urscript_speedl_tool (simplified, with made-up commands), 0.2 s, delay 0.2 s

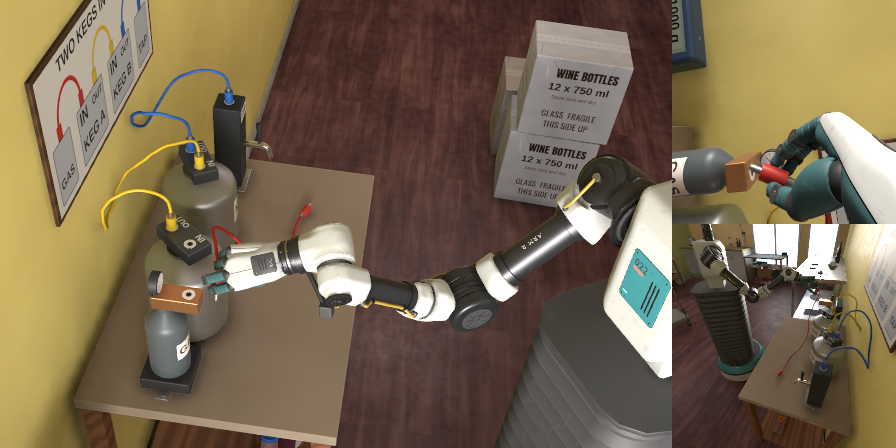R -133 1107 1009, -61 68 41, -74 -32 -59, 14, tips 16 31 124, 24 60 125, 6 60 125, -10 43 56, -22 42 51. Base. Camera 2163, 5 69 73, 100 -7 0

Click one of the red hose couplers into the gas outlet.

speedl(in_tool([-0.044, 0.048, 0.032, -0.03, -0.37, -0.58]), a=5)
rq_move(255)
set_thumb([0.000, 0.000, 0.000])
set_index([-0.003, -0.005, -0.002])
set_middle([0.000, 0.000, 0.000])
set_ring([0.000, 0.000, 0.000])
set_little([0.000, 0.000, 0.000])
set_base([0.000, 0.000, 0.00])
